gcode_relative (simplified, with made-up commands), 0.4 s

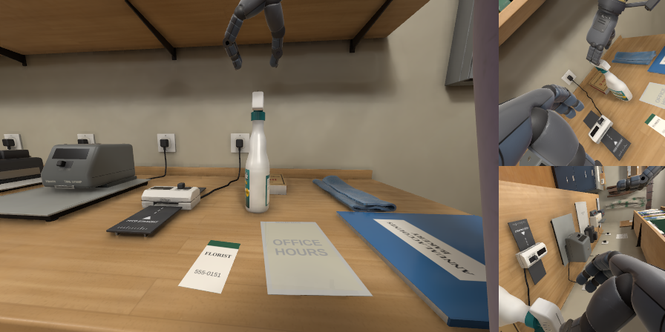R 491 -289 314, 47 -43 -77, 67 74 1, 52, tips 17 6 106, 26 74 107, 7 74 107. L 498 -23 370, 0 0 -100, -49 87 0, 83, tips 17 11 104, 26 -92 107, 7 -92 107. Head -40 9. Camera 239 -60 163, 76 -64 -15, -64 -77 0

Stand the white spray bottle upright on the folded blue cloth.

T1 G91 G1 X21.3 Y-26.4 Z-31.8 A0.0 B0.0 C0.0 S28.3
T1 M100 (thumb) 1.1 18.6 -2.1
T1 M100 (index) 0.0 -14.9 -2.2
T1 M100 (middle) 0.0 -9.9 -1.2
T2 G91 G1 X0.0 Y-0.1 Z0.0
